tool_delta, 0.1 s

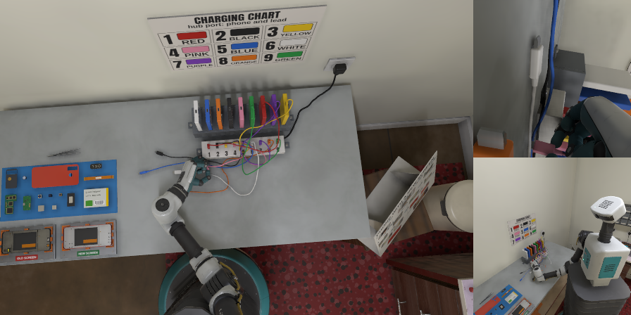R -102 1244 175, 84 49 22, -18 -13 97, 0, tips 18 36 105, 18 59 107, 6 44 67, -10 41 59, -21 40 54. Base. Camera 2091, -1 99 17, 100 1 0

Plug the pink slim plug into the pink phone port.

R500500500t501509496i502491496m500500497r500501497l500500499 B500500500
